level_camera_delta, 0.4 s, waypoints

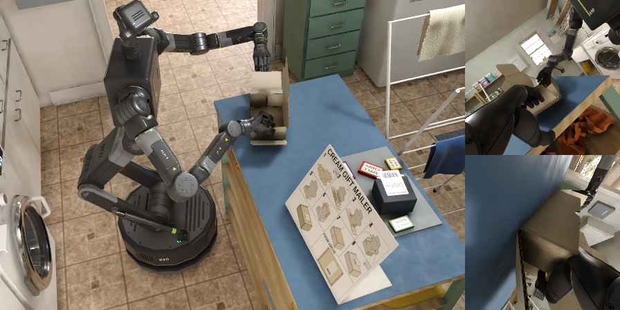R 128 1352 1403, 95 31 -9, 8 5 100, 0, tips 18 37 107, 19 51 107, 7 45 62, -10 43 56, -22 42 51. L 65 1344 1765, -1 82 -57, 1 57 82, 65, tips 15 -10 124, 21 -89 125, 4 -90 125, -12 -90 122, -27 -90 109. Base. Camera 1412, -3 73 68, 100 4 0

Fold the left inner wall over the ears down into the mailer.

R500504499500500498500t503520486i504484488m500499501r500500500l501499501 L500480450489500500499t500502500i500502500m500503500r500502500l499500500 B500500500
